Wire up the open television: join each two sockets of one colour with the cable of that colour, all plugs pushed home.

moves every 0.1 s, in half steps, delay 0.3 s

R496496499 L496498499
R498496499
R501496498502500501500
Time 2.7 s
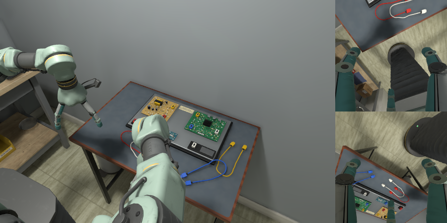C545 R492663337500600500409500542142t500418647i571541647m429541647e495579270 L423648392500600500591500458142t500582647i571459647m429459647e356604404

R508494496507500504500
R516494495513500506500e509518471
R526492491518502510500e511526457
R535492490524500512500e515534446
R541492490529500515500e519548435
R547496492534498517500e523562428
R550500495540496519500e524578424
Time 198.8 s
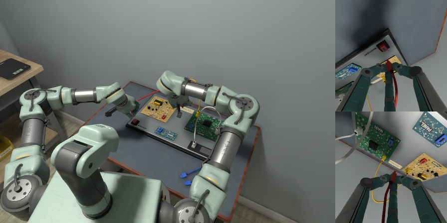C545 R522679442530584545413504549007t500490647i506511646m494510646e563627376 L460697448519586546412494547006t500510647i506490647m494490646e381643401

R501502498
hold
hold
hold
hold
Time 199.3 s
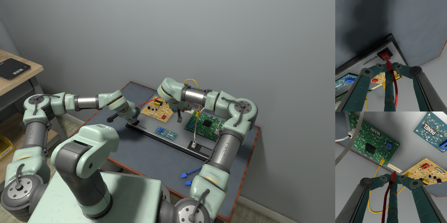C545 R523685442530584545413504549007t500490647i506511646m494510646e563631376 L460705448520586547412495547006t500510647i506490647m494490646e381649401

hold
L501496498
R501494496
hold
hold
R501496498
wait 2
L500498500
L501498498
L503500499501502498500
L503504497
L503506497
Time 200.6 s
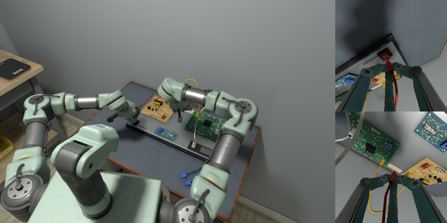C545 R523685442530584545413504549007t500490647i506511646m494510646e563631376 L460705448520586547412495547006t500510647i506490647m494490646e381649401

L501508498501502498500
L501508498
L499508497
L499508497
L499510497
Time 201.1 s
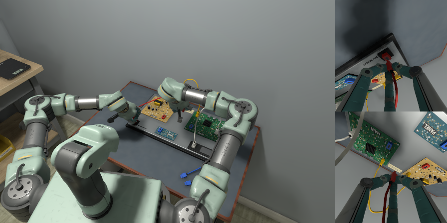C545 R523685442530584545413504549007t500490647i506511646m494510646e563631376 L461706448521586547412495548006t500510647i506490647m494490646e381650401

L499514497
L499518497e504506501
Re497498501 L499522497t500493497m503510497e504510501
L497524495t500488495m505517495
L497530495t500482492m508523492
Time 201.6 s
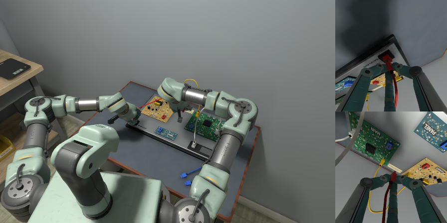C545 R523685442530584545413504549007t500490647i506511646m494510646e563631376 L461708448521586547412495548006t500510647i506490647m494490646e381651401

L494534498t500473487m511524490
L492538499t500465479m513523488
L492540499t500462475m517521485
hold
L492528498
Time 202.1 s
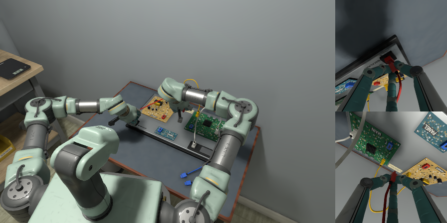C545 R523685442530584545413504549007t500490647i506511646m494510646e563630376 L462710448522585548413495549005t500516650i501495644m490497647e381652401

L492516498
L494506498
L494496498
L494492498
L494492498
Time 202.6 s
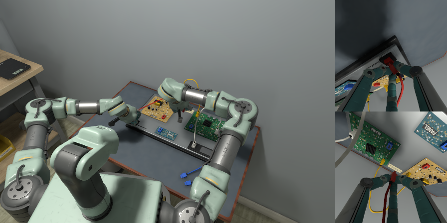C545 R523685442530584545413504549007t500490647i506511646m494510646e563630376 L461711448522585548413495549006t500514649i498494642m488496648e381653401

hold
R499496496502500501500
hold
hold
hold
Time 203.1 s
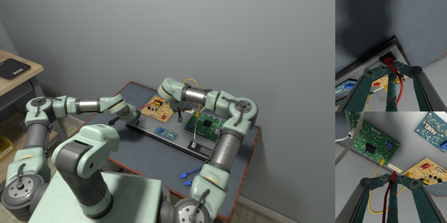C545 R523685443530584545413504549007t500490647i506511646m494510646e563630376 L461710448522586546413496549006t500514649i499494643m489496648e381652401

R499494497
R499492497 L494492498
R499488497 L494490498
R497484497 L494486498
R497480497 L496482499
R499476497 L496482499
R501468498 L501482498
